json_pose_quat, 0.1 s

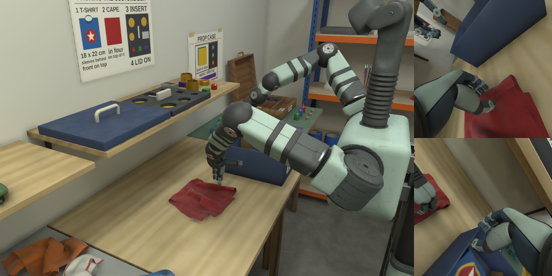R 555 -199 193, 0 0 -100, 100 10 0, 28, tips 13 19 104, 18 60 105, 4 60 105, -11 60 102. L 535 -51 62, 0 0 -100, -41 91 0, 27, tips 12 -20 105, 17 -59 106, 3 -60 105, -10 -60 102. Base. Camera 56 915 693, 45 -81 -39, -88 -48 0
{"right": {"position": [0.555, -0.199, 0.193], "rotation": [0.000, 0.671, 0.741, 0.001], "gripper": 0.028, "thumb": [0.013, 0.019, 0.104], "index": [0.018, 0.060, 0.105], "middle": [0.004, 0.060, 0.105], "ring": [-0.011, 0.060, 0.102]}, "left": {"position": [0.535, -0.051, 0.062], "rotation": [0.001, -0.208, 0.978, 0.002], "gripper": 0.027, "thumb": [0.012, -0.020, 0.105], "index": [0.017, -0.059, 0.106], "middle": [0.003, -0.060, 0.105], "ring": [-0.010, -0.060, 0.102]}, "base": [0.000, 0.000, 0.000]}

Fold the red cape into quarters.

{"right": {"position": [0.547, -0.210, 0.197], "rotation": [-0.001, 0.688, 0.726, 0.001]}, "left": {"position": [0.524, -0.070, 0.054], "rotation": [0.001, -0.176, 0.984, -0.002], "thumb": [0.013, -0.019, 0.105], "middle": [0.003, -0.059, 0.105]}}
